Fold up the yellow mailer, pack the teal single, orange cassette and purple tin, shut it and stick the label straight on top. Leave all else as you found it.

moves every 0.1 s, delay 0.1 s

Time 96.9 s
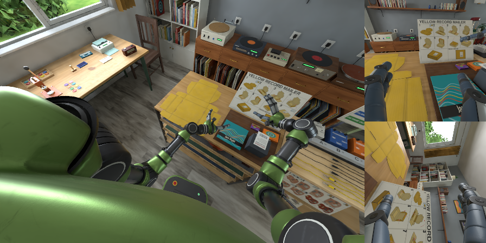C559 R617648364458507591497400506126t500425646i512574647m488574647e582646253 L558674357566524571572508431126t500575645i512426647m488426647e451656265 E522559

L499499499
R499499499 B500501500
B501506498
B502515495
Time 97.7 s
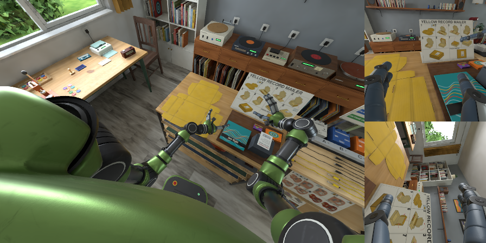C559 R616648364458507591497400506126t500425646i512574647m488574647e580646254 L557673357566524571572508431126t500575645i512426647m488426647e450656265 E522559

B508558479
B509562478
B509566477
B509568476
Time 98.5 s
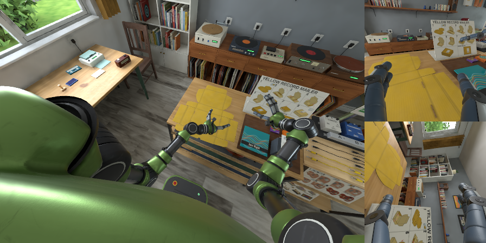C559 R617647364458507591497400506126t500425646i512574647m488574647e582646253 L558674357566524571572508431126t500575645i512426647m488426647e452656264 E522559

B507555481
B507549483
B506541485
B504532489
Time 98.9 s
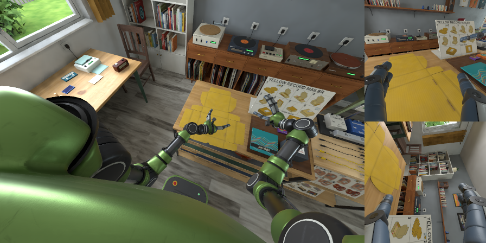C559 R617647363458507591497400506126t500425646i512574647m488574647e583646252 L558673357566524571572508431126t500575645i512426647m488426647e452656264 E522559

B502521492
B501511496
hold
hold
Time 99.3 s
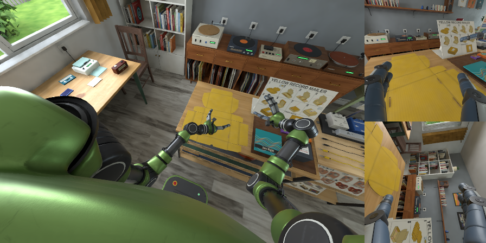C559 R617647363458507591497400506126t500425646i512574647m488574647e583646252 L559673356566524571572508431126t500575645i512426647m488426647e452656264 E522559

hold
hold
hold
hold
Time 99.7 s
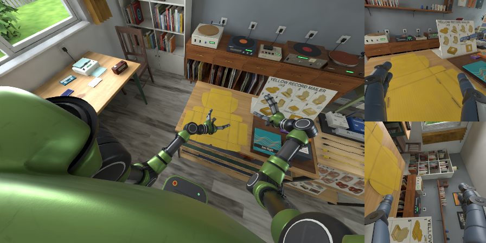C559 R617648364458507591497400506126t500425646i512574647m488574647e581646253 L558674357566525571572508431126t500575645i512426647m488426647e451656265 E522559

hold
hold
hold
hold
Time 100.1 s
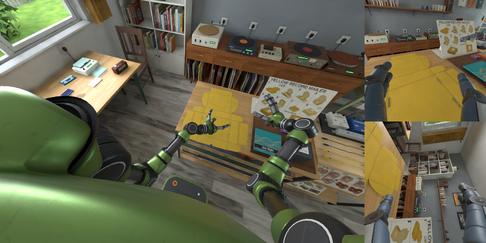C559 R617647364458507591497400506126t500425646i512574647m488574647e582646253 L558673357566524571572508431126t500575645i512426647m488426647e451656264 E522559

R499503499e501504501 L499504499e501504501
R498511500e501512501 L499511500e501512501
R498520500e500520501 L499521500e501520501
R499528500e500524500 L499528500e501524501
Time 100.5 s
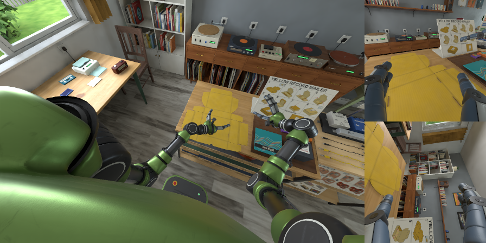C559 R617648364458507591497400506126t500425646i512574647m488574647e582646253 L558674357566524571572508431126t500575645i512426647m488426647e451656265 E522559

R500530499e500525500 L499530499e501525501
R499528499e500525500 L499528499e501525501
R499525499e500525500 L499525499e501525501
R499523499e501525501 L499523499e501525501
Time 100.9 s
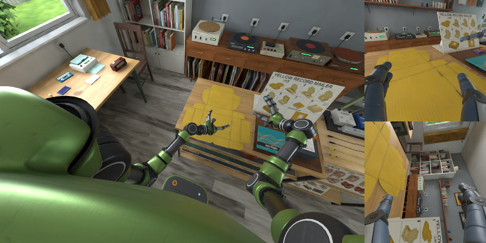C559 R617649364458507591497400506126t500425646i512574647m488574647e581646252 L558675357566524571572508431126t500575645i512426647m488426647e451656265 E522559

R499522499e501525501 L499523499e501525501
R499519499e501524502 L499519499e501525501
R499512499e501518502 L499512499e501519501
hold
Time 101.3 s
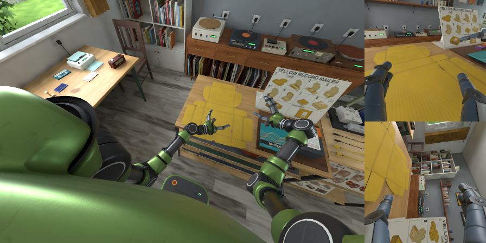C559 R617648364458507591497400506126t500425646i512574647m488574647e582646253 L558674357566525571572508431126t500575645i512426647m488426647e451656264 E522559

hold
hold
hold
L499500500
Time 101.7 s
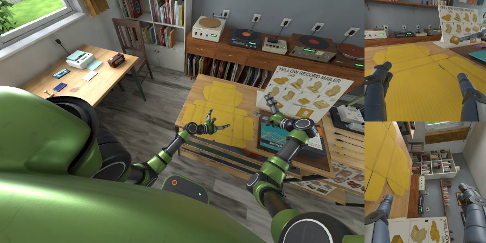C559 R617648364458507591497400506126t500425646i512574647m488574647e582646253 L558673357566524571572508431126t500575645i512426647m488426647e451656265 E522559

hold
E488498
E461494
E428488
E402484
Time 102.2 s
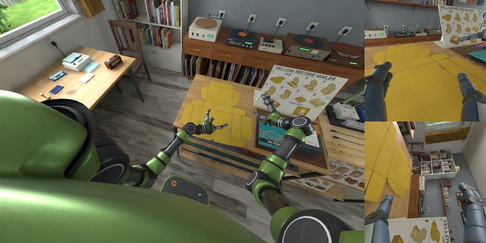C559 R605648373451507587497400506126t500425646i512574647m488574647e580646260 L547674361560524576577508437126t500575645i512426647m488426647e449656260 E517559

E395482
E410485
R499499499 E442490
hold
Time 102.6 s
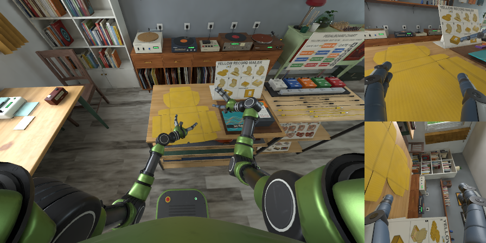C555 R539649403420507560495400504126t500425646i512574647m488574647e561647289 L491675370524524594596508473126t500575645i512426647m488426647e441658237 E494555

hold
hold
hold
hold
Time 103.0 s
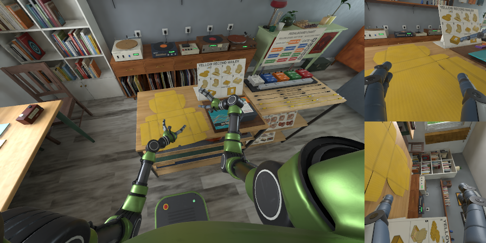C554 R528649406417507555495400504126t500425646i512574647m488574647e557648293 L482675369518524595598508480126t500575645i512426647m488426647e441658234 E490554

hold
L499512499
L499525499
L499532499
L499529500
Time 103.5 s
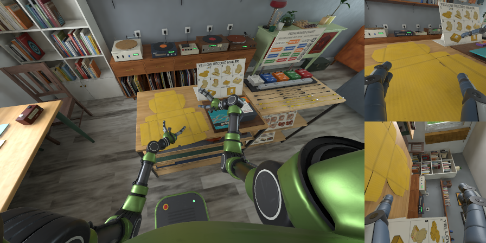C554 R528649406417507555495400504126t500425646i512574647m488574647e557648293 L482682369518524595598508480126t500575645i512426647m488426647e441658234 E490554

L499524499
L499518499
L500513499
L500509499
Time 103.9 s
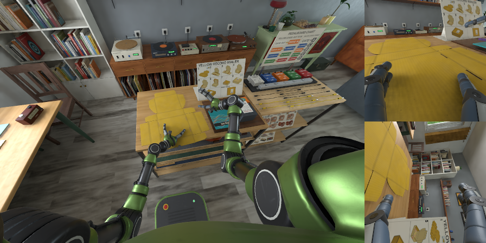C554 R528649406417507555495400504126t500425646i512574647m488574647e557648293 L482689369518524595598508480126t500575645i512426647m488426647e441658235 E490554

L500506499
hold
hold
hold
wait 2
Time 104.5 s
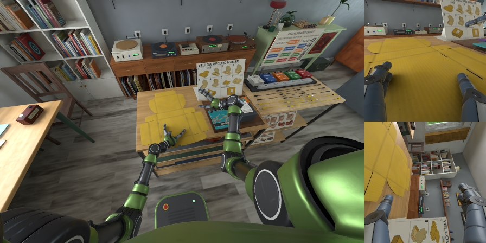C554 R528649406416507555495400504126t500425646i512574647m488574647e557648294 L482690370518524595598507480126t500575645i512426647m488425646e441658237 E490554

R500500501
hold
Lm500501501
hold
R499499499
Lm500502500
L498505495
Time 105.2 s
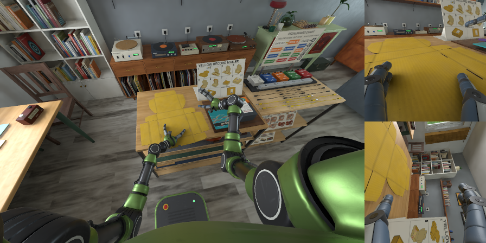C554 R528649406417507555495400504126t500425646i512574647m488574647e557647294 L482690370518524595598507480126t500575645i512426647m488426647e441658237 E490554

L496504490
L492504483
L488504475
L484504469
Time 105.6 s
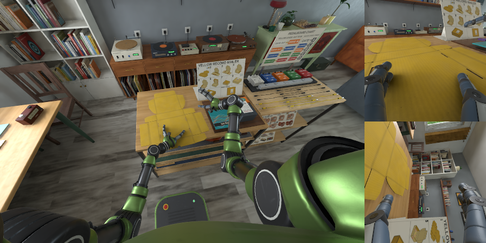C554 R528650406416507555495400504126t500425646i512574647m488574647e557647293 L480690365518524595598507480126t500575645i512426647m488427647e440658231 E490554

L482504464
L480504461500501501500m500499500
L480504460
L480504461
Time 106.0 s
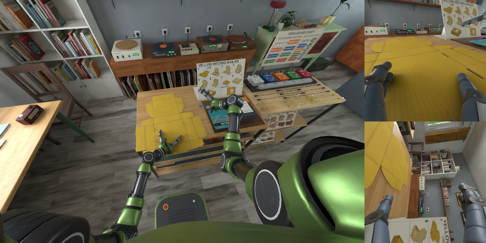C554 R528649406416507555495400504126t500425646i512574647m488574647e557647294 L473690353519523595598507479126t500575645i512426647m488427647e439657219 E490554

L482504464m500499500
L485504470
L488504475499501501500m500499500
L491504482
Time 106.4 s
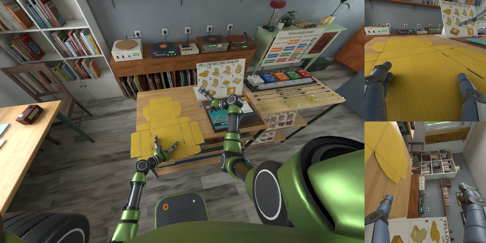C554 R528649406416507555495400504126t500425646i512574647m488574647e557647294 L468690343519523595597507479126t500575645i512426647m488427647e440655210 E490554

Lm500498499
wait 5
R499499498
hold
Lm500498499
hold
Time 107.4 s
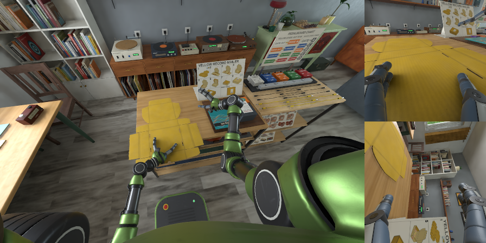C554 R528649406417507555495400504126t500425646i512574647m488574647e557648294 L467690341520523595597507478126t500575646i512426647m488427647e441655208 E490554

hold
R494505500501500502500 L499498496
R489512501503500504500 L500491494498499501500m500497499
R483519502504501506500 L504482484494493501500
R482520502504501506500 L509476475490488501500m500499500
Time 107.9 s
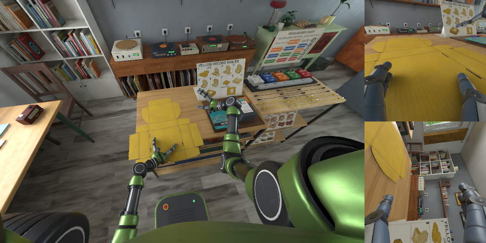C554 R525653406416502555499400501126t500425646i512574647m488574647e556648292 L468687339517526595598507480126t500575646i512426647m488424646e440654205 E490554

R485517501504501505500 L510480473488486500500m500502501
R490511500 L508488479490487500500
R493508500502501502500 L506495485491488500500
R494506501 L506498488491488500500m500501500
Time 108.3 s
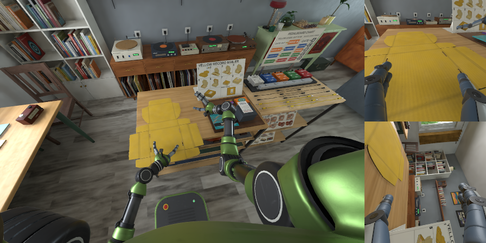C554 R521658408417496555503400497126t500425646i512574647m488574647e555649291 L470683331502539592600506496126t500575646i512426647m488426647e432651197 E490554

R494506500501500501500 L507499488491489499500
R495505500501500501500 L507499487491489499500
R495505499501500502500 L506499486491489499500
R495505499 L506499487491488499500
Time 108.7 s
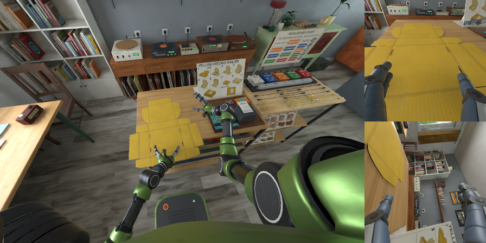C554 R519660408417494556505400496126t500425646i512574647m488574647e554649290 L473683327490549586599506509126t500575646i512426647m488426647e425650198 E490554

R494505500501500502500 L506499487491488499500
R493507501 L506501486491489500500
R488513501502501502500 L506506478494492500500
R483519502503501503500 L507512470
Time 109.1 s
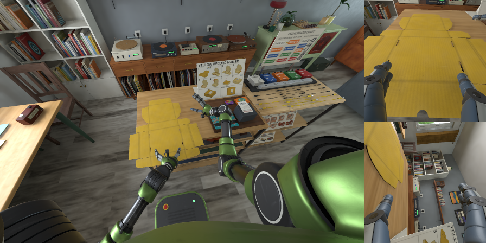C554 R516663408417491556507400495126t500425646i512574647m488574647e554649290 L475683321479558579598507521126t500575646i512426647m488426647e420651203 E490554

R480521501503501504500 L505518472
R481519501 L503520481
R484515501 L501519492
R485512501500500501500 L501516497
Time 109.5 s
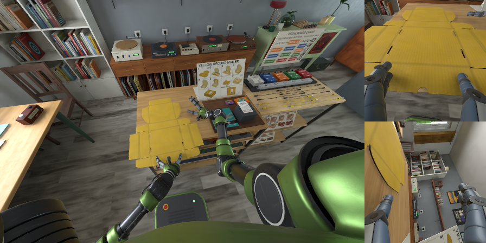C554 R510670409418487556511401492126t500425646i512574647m488574647e552649291 L476690314478558578597507522126t500575646i512426647m488426647e414649203 E490554

R477507503 L501510498
R467504505
R460501507 L500501499
R461501507 L499500499
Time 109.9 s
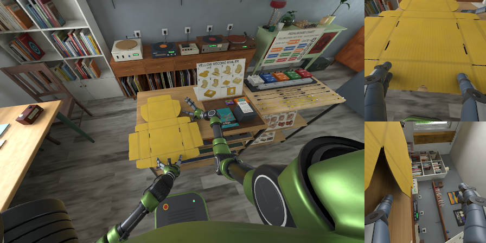C554 R499672411418486556512401492126t500425646i512574647m488574647e548648293 L476692314478558578597507522126t500575645i512426647m488426647e414649203 E490554

R469499506 L500496499499501500500
R479499504 L500490499500502500500
R489499502 L500484501503504501500
L499480504506505502500
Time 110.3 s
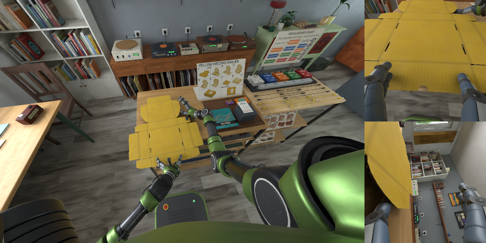C554 R490673413418486556512401492126t500425645i512574647m488574647e545647296 L476690314480558579598507520126t500575645i512426647m488426647e414649201 E490554

L497482510507505502500
L494486516507504502500
L492490520507504501500
L492492522507504501500
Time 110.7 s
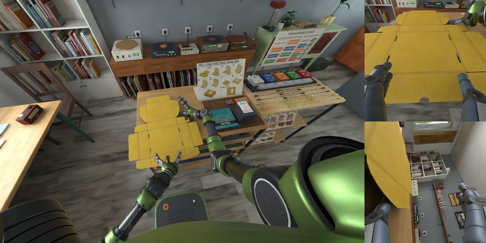C554 R490672413418486556512401492126t500425645i512574647m488574647e545647296 L475684319484551585599507515126t500575645i512426647m488426647e417649199 E490554

L491495524507504501500
L491499526507504501500
L490501528508504501500
L491502528508505501500
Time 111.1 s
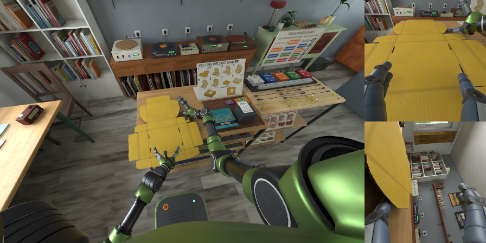C554 R490672413418486556512401493126t500425645i512574647m488574647e545647296 L471683329487543589599507510126t500575645i512426647m488426647e425651199 E490554

L492504523508505501500
L494507518507505501500
L494510514507505501500
L495511513507505501500
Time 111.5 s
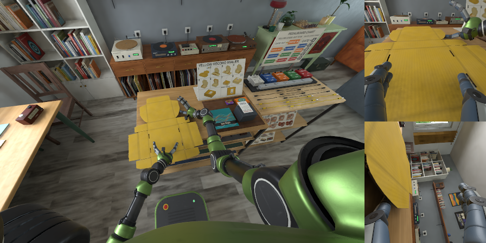C554 R490672413418486556512401493126t500425645i512574647m488574647e545647296 L469686337493535593600508505126t500575645i512426647m488426647e432652201 E490554

L496514509508504501500
L498517505508503500500
L499513502506502500500
hold
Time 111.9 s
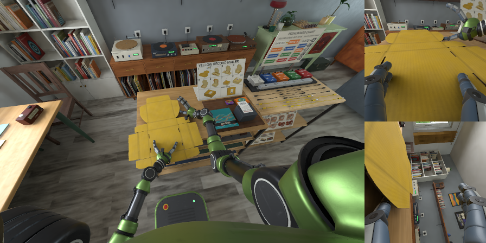C554 R490672413418486556512401492126t500424645i512574647m488574647e545647296 L468690340497526597600507502126t500575645i512426647m488425646e434653204 E490554

hold
Rt500501501
hold
Rt500502501
R498500502 Lm500502501
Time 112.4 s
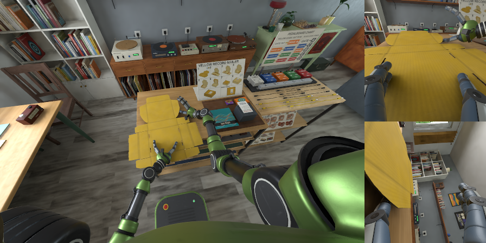C554 R490672414418486556512401492126t500424645i512574647m488574647e545647297 L468690340497525597600507502126t500575645i512426647m488425646e434653204 E490554

R497499505500499500500
R496490504500496499500t500502500
R497479501500492499500
R499467496500489499500
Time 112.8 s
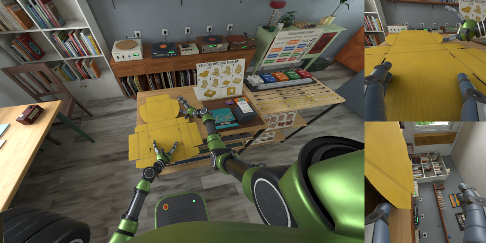C554 R489670414416487552511401493126t500425645i512574647m488574647e545645299 L468690340496525597600508502126t500575645i512426647m488425646e434653204 E490554

R500460492499486499500
R500457486499485498500t500502501 L499507499
R500456482499483498500 Lm500503502
R501458476499482498500
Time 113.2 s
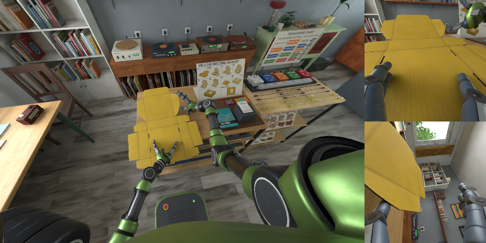C554 R489653409407489535510401496126t500425645i512574647m488574647e546643303 L467689340495524597599510502126t500575645i512426647m488425646e433653204 E490554

R502460470499481498500
R503464462499481497500
R503468456499481496500t500502501
R504475451499484496500 Lm500504501
